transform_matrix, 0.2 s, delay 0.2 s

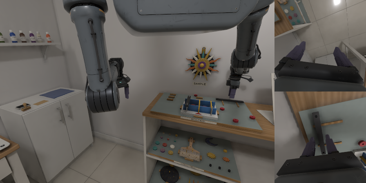R 463 -619 70, 0 0 -100, -87 49 0, 36. L 359 200 148, 0 0 -100, -50 87 0, 94. Base. Camera -407 141 456, 94 -6 -33, -8 -100 -4
right matrix: -0.490 -0.872 -0.001 0.463 -0.872 0.490 0.000 -0.619 0.000 0.000 -1.000 0.070; gripper: 0.036
left matrix: -0.867 -0.498 -0.003 0.359 -0.498 0.867 -0.001 0.200 0.003 0.001 -1.000 0.148; gripper: 0.094
base: 0.000 0.000 0.000

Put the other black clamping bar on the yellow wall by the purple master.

right matrix: -0.498 -0.867 0.000 0.463 -0.867 0.498 -0.001 -0.619 0.000 0.000 -1.000 0.055
